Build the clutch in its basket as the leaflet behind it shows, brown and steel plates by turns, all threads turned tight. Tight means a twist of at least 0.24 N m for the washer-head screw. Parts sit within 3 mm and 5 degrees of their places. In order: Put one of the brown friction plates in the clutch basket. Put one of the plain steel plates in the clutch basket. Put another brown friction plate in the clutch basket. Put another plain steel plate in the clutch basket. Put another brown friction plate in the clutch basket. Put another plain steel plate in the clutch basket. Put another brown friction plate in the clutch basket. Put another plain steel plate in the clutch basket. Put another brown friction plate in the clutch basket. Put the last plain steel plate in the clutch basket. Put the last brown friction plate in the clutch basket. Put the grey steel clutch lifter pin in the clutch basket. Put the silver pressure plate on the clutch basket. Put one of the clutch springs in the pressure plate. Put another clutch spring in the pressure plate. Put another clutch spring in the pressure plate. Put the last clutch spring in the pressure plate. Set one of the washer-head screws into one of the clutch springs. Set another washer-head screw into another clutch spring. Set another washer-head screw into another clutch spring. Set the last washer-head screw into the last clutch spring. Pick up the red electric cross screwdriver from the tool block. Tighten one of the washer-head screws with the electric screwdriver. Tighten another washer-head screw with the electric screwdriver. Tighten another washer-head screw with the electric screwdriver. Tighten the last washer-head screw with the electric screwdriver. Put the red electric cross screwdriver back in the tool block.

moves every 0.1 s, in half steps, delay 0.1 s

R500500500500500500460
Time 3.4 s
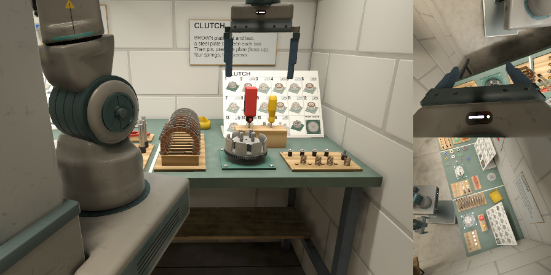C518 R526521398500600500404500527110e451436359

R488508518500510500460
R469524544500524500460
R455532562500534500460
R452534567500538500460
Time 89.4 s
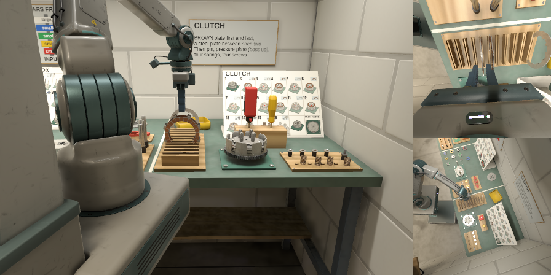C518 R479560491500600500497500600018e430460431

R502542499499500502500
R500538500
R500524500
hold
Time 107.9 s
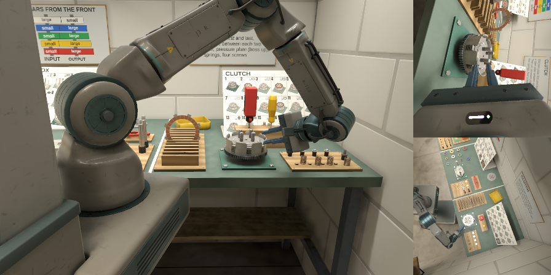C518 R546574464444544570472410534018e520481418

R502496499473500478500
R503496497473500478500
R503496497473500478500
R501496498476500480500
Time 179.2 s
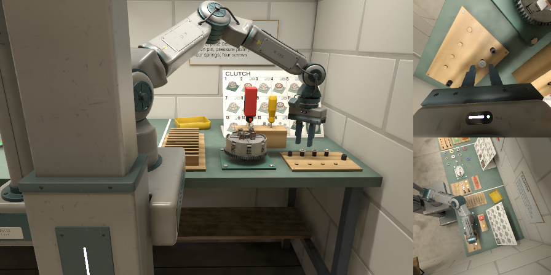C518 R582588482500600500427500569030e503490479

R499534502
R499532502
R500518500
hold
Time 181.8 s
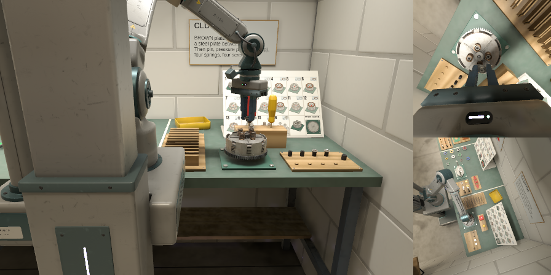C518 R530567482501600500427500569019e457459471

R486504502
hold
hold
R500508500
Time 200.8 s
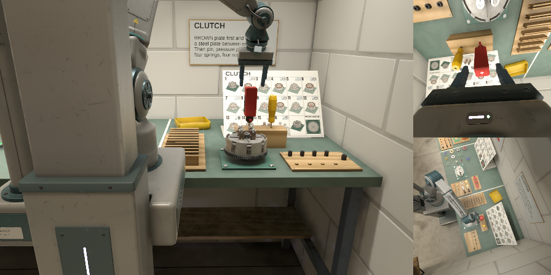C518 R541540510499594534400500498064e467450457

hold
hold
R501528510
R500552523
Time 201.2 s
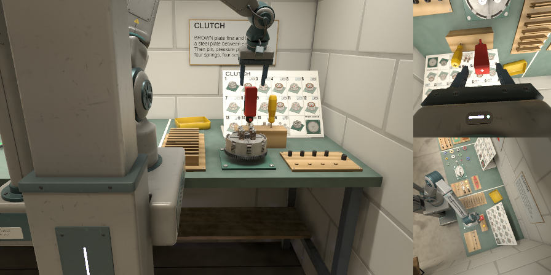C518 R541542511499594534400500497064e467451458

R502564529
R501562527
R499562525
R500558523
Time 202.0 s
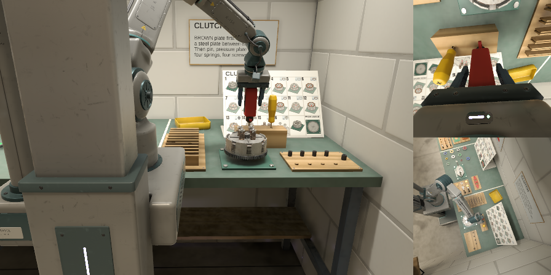C518 R540560519499594534400500497064e472459468

R501500502500500500460
R500500500499500498460
R500500500499500498460
R499500498500500500490
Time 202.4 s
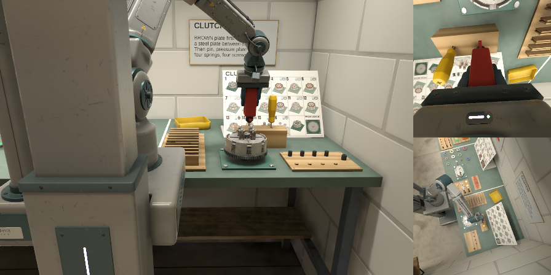C518 R541560519499594534400500497042e471459468

R500500500501500502490
R500500500500500500490
hold
hold
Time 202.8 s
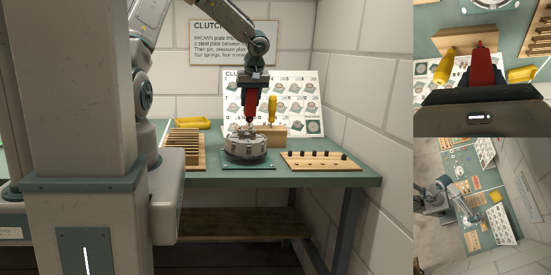C518 R541560519499594534400500497042e471459468

hold
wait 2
R499462498
R499424498
R499402498
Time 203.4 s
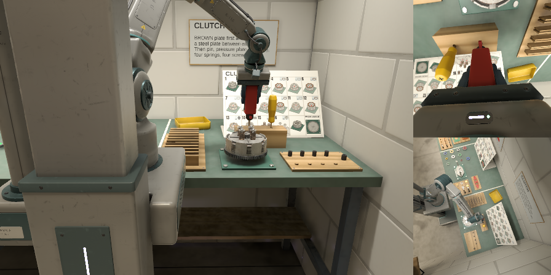C518 R541553519499594534400500497042e470456465

R500408492e481474470
R499430465e481470462
R494454433
R491466415
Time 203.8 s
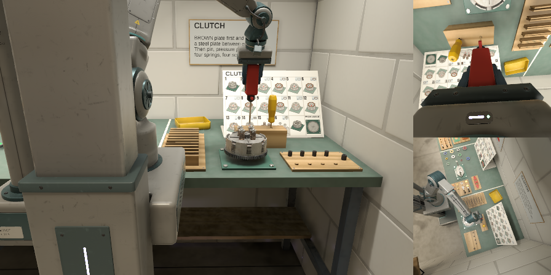C518 R540538512500594534400501497042e466449456

R493466415
R493466417
R491470417
R493480423
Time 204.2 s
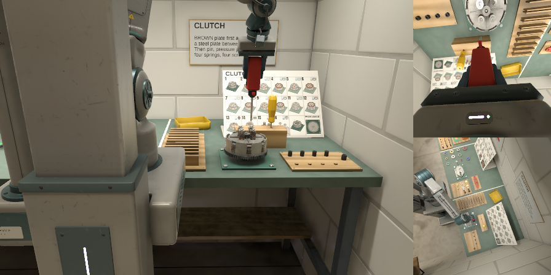C518 R538531494500594534400501497042e464442441

R495492437
R497498466
hold
R500498500
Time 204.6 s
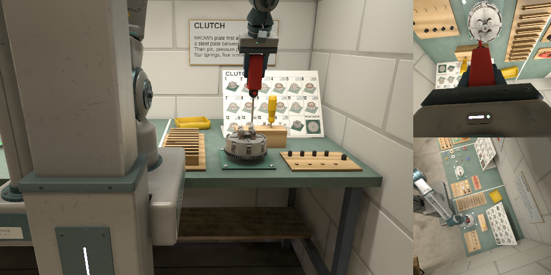C518 R537530485500594534400501497042e463439433

hold
hold
hold
R501508504e499506519
R502518506499502502500e501508527
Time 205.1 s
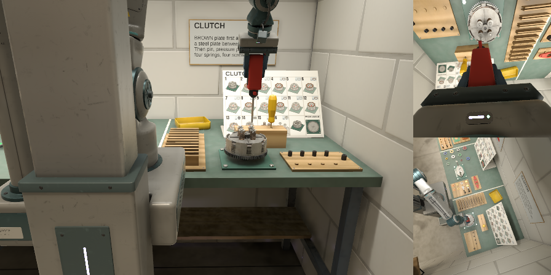C518 R538530485500594534400501497042e463440435

R500520506e503508520
R500514500500500500500
R499510498
R499514498
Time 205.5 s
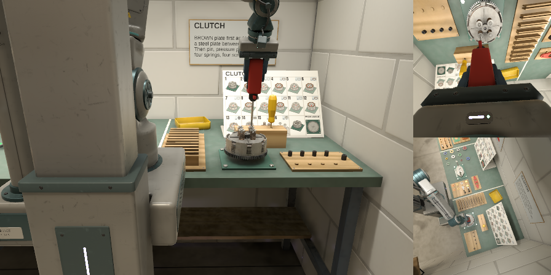C518 R538533486499594534400500498042e464441437

R500516500
R500516500
hold
hold
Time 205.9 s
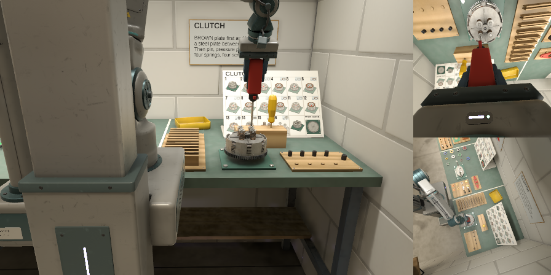C518 R538534486499594534400500497042e464441437

hold
R500516500
hold
R500516500
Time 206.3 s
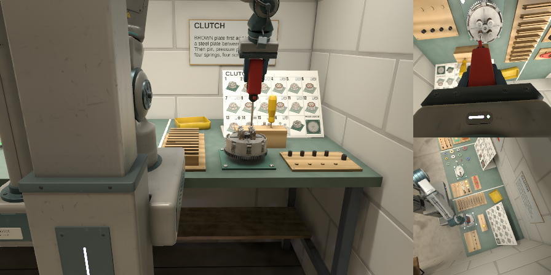C518 R538534486499594534400500497042e464441438

hold
R500516500
hold
R500516500
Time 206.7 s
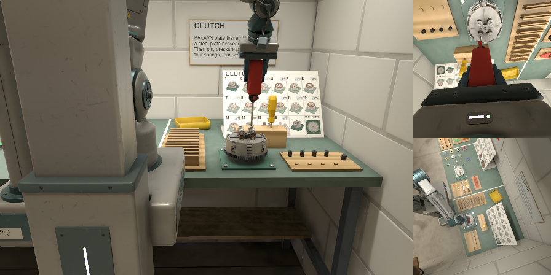C518 R538534486499594534400500497042e464441438

hold
R501516502
hold
R500516500
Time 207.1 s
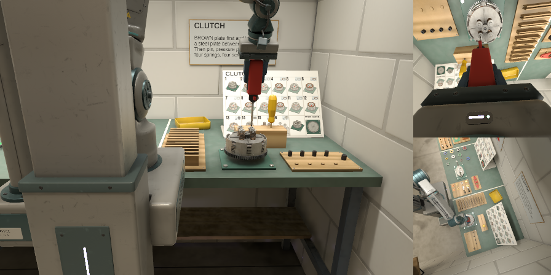C518 R538534486499594534400499498042e464441438

R500516500
R500516500
hold
hold
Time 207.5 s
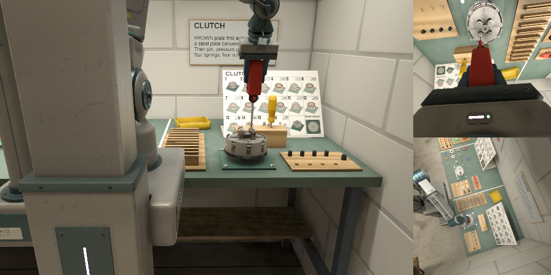C518 R538534486499594534400499498042e464441438

R500516500
hold
hold
R501516502
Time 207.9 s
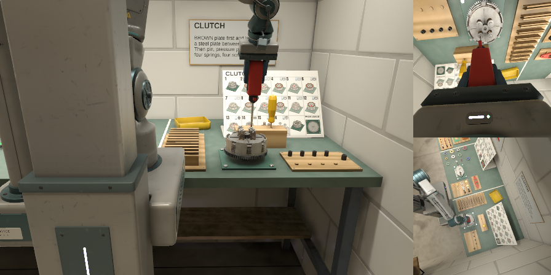C518 R538535486499594535400500497042e464441438

hold
hold
hold
R500510500498500501500
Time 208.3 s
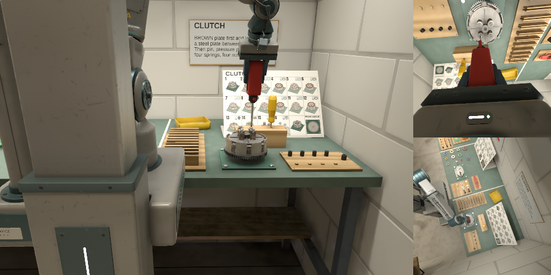C518 R538535486498594534400500495042e464441438

R500500500498496499500
R500484500
R496470495
R482476480500502500500
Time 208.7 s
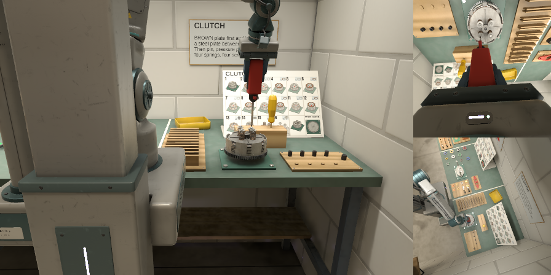C518 R537532486498594533400500494042e464440436

R467492466501504502500
R461500457501506502500
R461500457
R476500474500502500500
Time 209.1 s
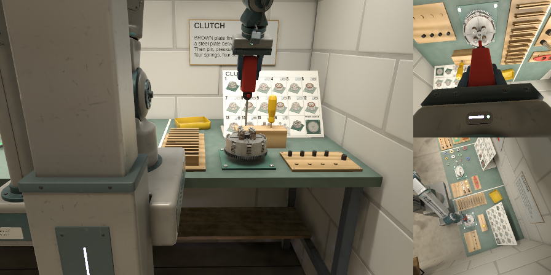C518 R529531477499594534400500497042e461437420

R491500490
hold
hold
R500502500
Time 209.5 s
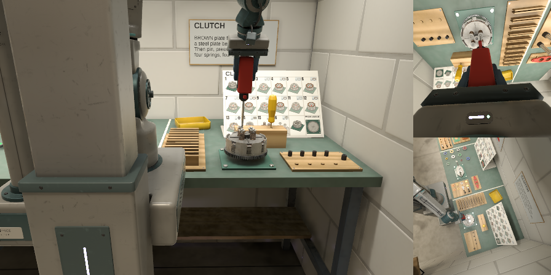C518 R529531476499594533400500497042e461436417

R500508500
R498512501
R500512500
R500512500
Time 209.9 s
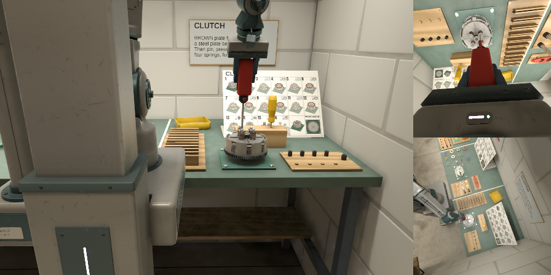C518 R529533477499594534400500497042e461436418

R500514500
R500516500
hold
R498516501
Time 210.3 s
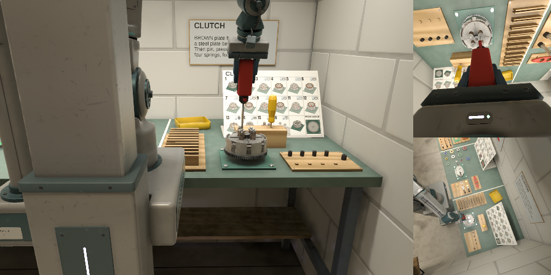C518 R529533476499594534400500497042e461436419

hold
hold
R500516500
hold
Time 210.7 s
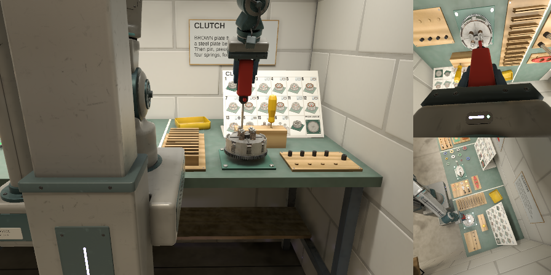C518 R529533477499594534400500497042e461437419

R498516501
hold
R500516500
hold
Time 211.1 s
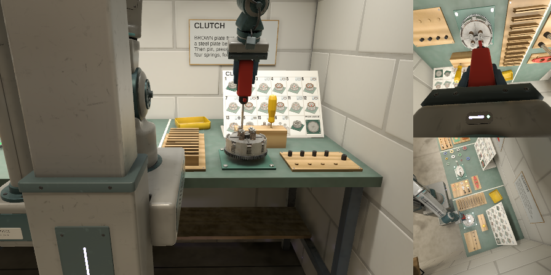C518 R529534477499594535400500497042e461437420

hold
R498516501
hold
R498516501
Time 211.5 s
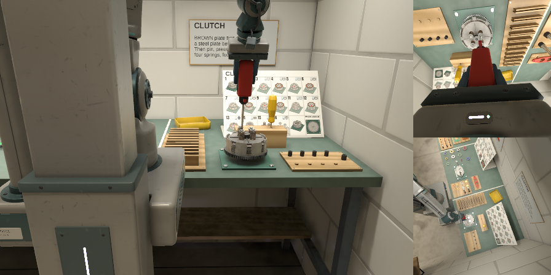C518 R529534477499594534400500497042e461437420

hold
hold
R498516501
hold
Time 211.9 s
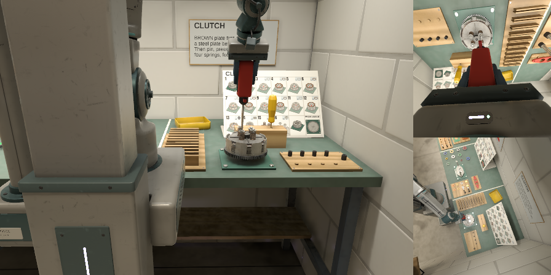C518 R529534477499594534400500497042e461437420

R500516500
hold
hold
R498516501
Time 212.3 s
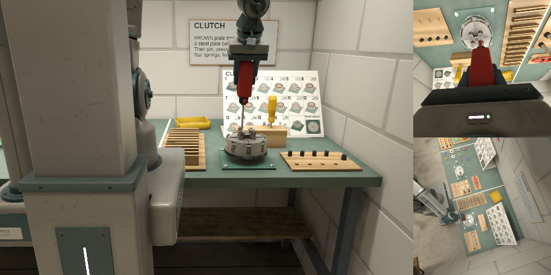C518 R529534477499594534400499497042e461437420

hold
hold
hold
R500516500
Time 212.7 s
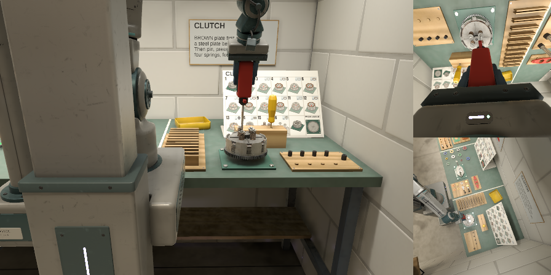C518 R529534477498594534400500495042e461437420

hold
hold
R500508500496500501500
R499498498496496501500
R499484498
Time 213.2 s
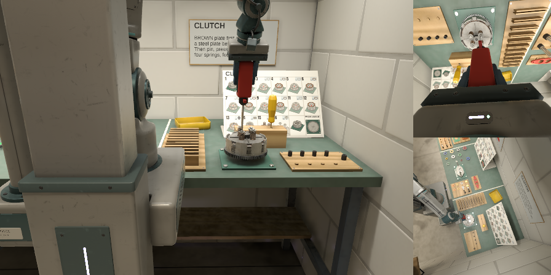C518 R529534477498594534400500495042e461437421

R498468501
R499474517500502500500
R500492535500504500500
R500500544500506500500
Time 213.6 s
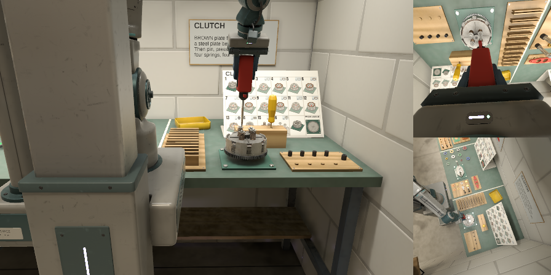C518 R529530479498594533400499495042e461437421

R499500540500506500500
R500498523
hold
hold
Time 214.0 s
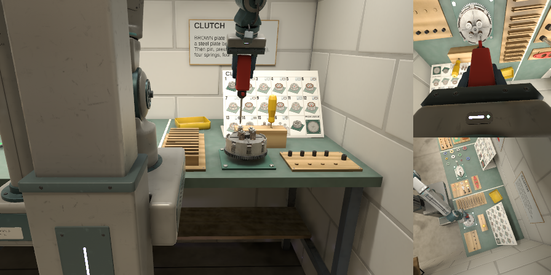C518 R528531486499594533400499498042e461437425

hold
hold
R500506500502500499500
R500512500504500499500
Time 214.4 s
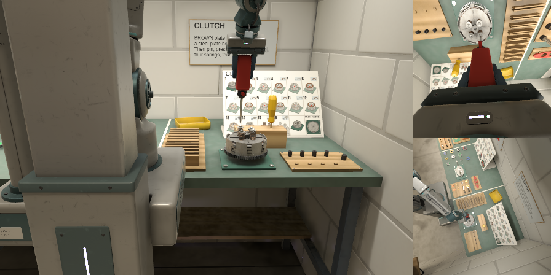C518 R529531486499594533400499498042e461437425

R500514500e497502511
R502512499
R500512500
R500514500
